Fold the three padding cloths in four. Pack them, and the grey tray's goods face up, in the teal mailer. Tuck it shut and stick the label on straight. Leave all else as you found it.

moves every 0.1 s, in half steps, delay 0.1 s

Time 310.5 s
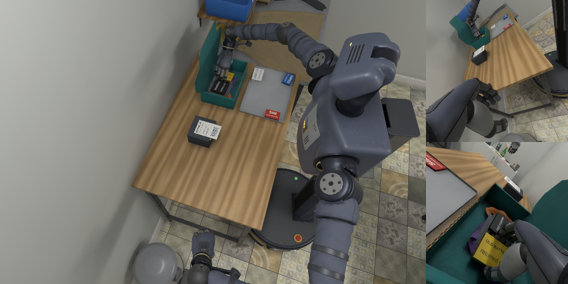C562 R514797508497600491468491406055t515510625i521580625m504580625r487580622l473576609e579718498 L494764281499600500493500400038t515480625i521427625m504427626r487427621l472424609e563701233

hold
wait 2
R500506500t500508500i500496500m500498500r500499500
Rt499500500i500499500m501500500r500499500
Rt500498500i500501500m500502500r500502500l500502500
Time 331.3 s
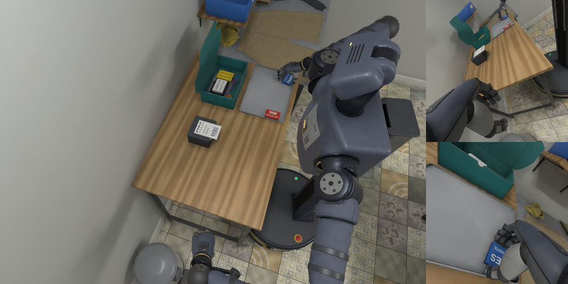C562 R597800501495600493413499549056t515512624i521583626m504582625r487583622l472585609e665690473 L494764281499600500493500400038t515480625i521427625m504427626r487427621l472424609e563701233

hold
Rt500505500i500495500m500495500r500495500l500496500
Rt500504500i500495500m500495500r500495500l500496500
Rt500499500i500495500m500495500r500494500l500496500
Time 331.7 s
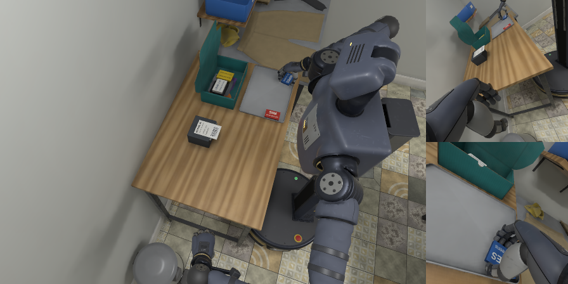C562 R597800501495600493413499549046t515516624i521577626m504576626r487576622l472578609e664690473 L494764281499600500493500400038t515480625i521427625m504427626r487427621l472424609e563701233

Ri500500499m500498500r500494500l500496500
Rt500505499i500499499m500500499l500496500
Rt500511499i500497500m500500499r500499499
Rt500512499i500495500m500498499r501497499
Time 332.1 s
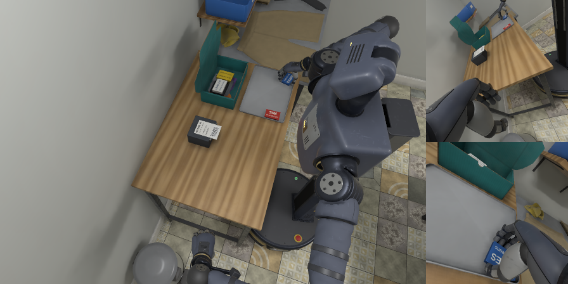C562 R597800501495600493413499549045t516516624i521576625m504576625r487573622l472574609e665690473 L494764281499600500493500400038t515480625i521427625m504427626r487427621l472424609e563701233

Ri500494500l500499500
Ri500493499m500496500r500497499l500498500
hold
Rm500497500
Ri500495499
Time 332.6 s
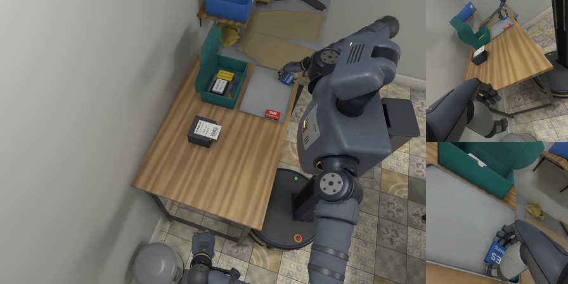C562 R597800501495600493413499549044t516516625i521575625m504574625r487573621l472572609e665690473 L494764281499600500493500400038t515480625i521427625m504427626r487427621l472424609e562701233

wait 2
R499488498500502500500
R496474498500500500500
R490456498501494502500
R483444496501488502500
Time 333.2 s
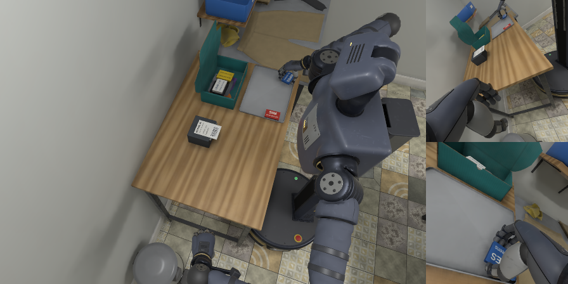C562 R595793500494600493412498547044t516516625i521575625m504574625r487573621l472572609e664685473 L494764281499600500493500400038t515480625i521427625m504427626r487427621l472424609e562701233

R471436496500480500500
R456436495500472500500
R452450496498468501500m500498499r501499500
R455466499498468501500
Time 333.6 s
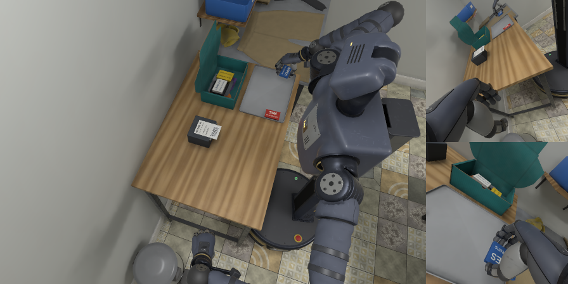C562 R588782500496600492405498531044t516516625i521575625m504574625r487573621l472572609e660675476 L494764281499600500493500400038t515480625i521427625m504427626r487427621l472424609e563701233

R457476499500470500500
R457478499500470500500
R456478501498468501500
R456480501500468503500
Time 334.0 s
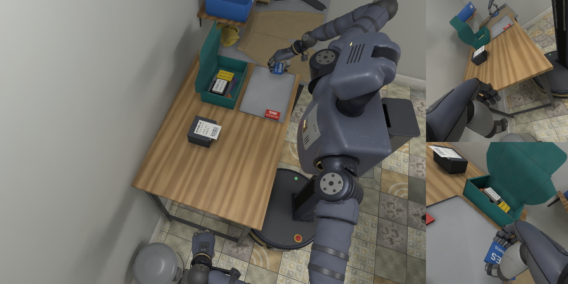C562 R579777500497600491400498508044t516516625i521575625m504575625r488573622l472572609e655675481 L495764281499600500493500400038t515480625i521427625m504427626r487427621l472424609e563701233

R456482501501468502500
R457484502500470500500
R457486502500470500500
R454486502498468501500
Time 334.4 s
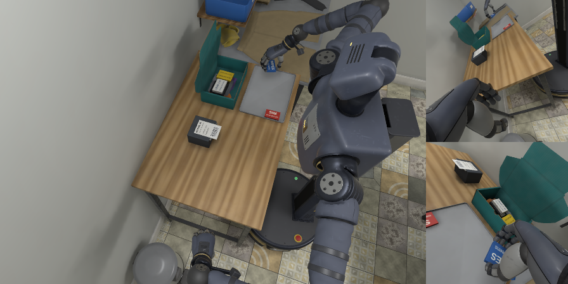C562 R569774500499600491401498484044t516516625i521575625m504575625r488573622l472572609e649677487 L495764281499600500493500400038t515480625i521427625m504427626r487427621l472424609e563701233

R453488500498468501500
R453490503501468502500
R453492503501470502500
R453494503500470500500
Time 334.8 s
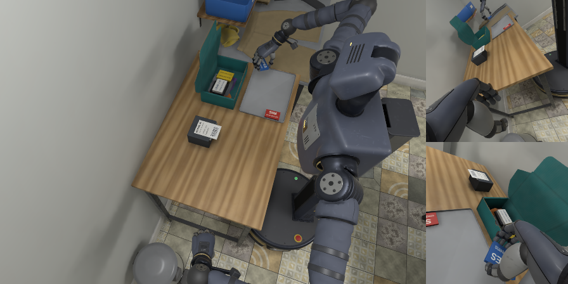C562 R558771501501600491409497459044t516516625i521575625m504575625r488573622l472572609e641682493 L494764281499600500493500400038t515480625i521427625m504427626r487427621l472424609e563701233

R453496503500468500500
R451498505500468500500
R450498506498468501500
R447500506498468501500
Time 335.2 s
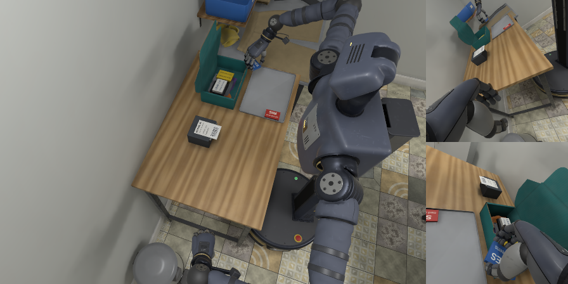C562 R549771502502600491420496440044t516516625i521575625m504575625r488573622l472572609e629686500 L494764281499600500493500400038t515480625i521427625m504427626r487427621l472424609e563701233

R444502505500470500500
R443504507500470500500
R441504508501468502500
R438506508501468502500
